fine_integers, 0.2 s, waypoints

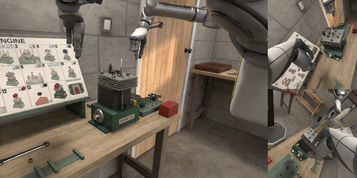R 645 -176 320, 0 1 -100, -25 97 1, 12, tips 15 31 134, 16 71 135, 7 47 80, -11 43 71. L 595 193 352, 0 0 -100, -81 58 0, 14, tips 15 -31 134, 16 -74 136, 7 -47 80, -11 -43 71. Base. Camera 42 512 422, 64 -71 -29, -73 -68 6
64477,-17618,32025,3925,-31155,-101,1191,1534,3093,13401,1634,7086,13547,697,4721,7989,-1078,4343,7104,59465,19346,35173,-14336,27934,-5,1368,1529,-3069,13407,1636,-7422,13623,704,-4693,8019,-1072,-4343,7141,0,0,0

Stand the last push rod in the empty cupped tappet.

69259,-22731,25025,3864,-31120,-1224,1081,1518,3096,13403,1610,7100,13547,679,4672,8036,-1080,4341,7113,59465,19424,35222,-14149,28022,-13,1393,1498,-2978,13411,1675,-7388,13597,694,-4686,8044,-1074,-4337,7095,9,-17,-10
